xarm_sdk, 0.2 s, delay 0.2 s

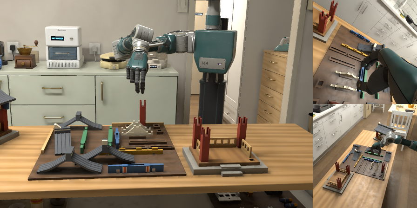R 660 -163 201, -1 -1 -100, 98 21 -1, 37, tips 14 21 125, 24 72 126, 6 72 126, -10 40 66, -21 39 60. Base. Camera 1886 295 480, -92 -30 -25, -31 95 3
arm.set_servo_cartesian([659.9, -162.7, 201.4, -179.5, 0.4, 102.1])
arm.set_gripper_position(324)
arm.move_thumb(14.4, 20.8, 124.6)
arm.move_index(24.4, 72.3, 125.9)
arm.move_middle(6.5, 72.4, 125.7)
arm.move_ring(-9.9, 40.3, 66.2)
arm.move_little(-21.1, 39.0, 59.6)
base.move(0.0, 0.0, 0.0)

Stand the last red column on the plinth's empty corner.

arm.set_servo_cartesian([662.2, -163.7, 199.6, -179.5, 0.4, 102.1])
arm.move_thumb(14.5, 20.6, 124.6)
arm.move_index(24.3, 72.3, 125.9)
arm.move_middle(6.4, 72.4, 125.6)
arm.move_ring(-9.9, 40.3, 66.4)
arm.move_little(-21.6, 39.3, 59.5)
base.move(-1.2, 1.2, -0.6)
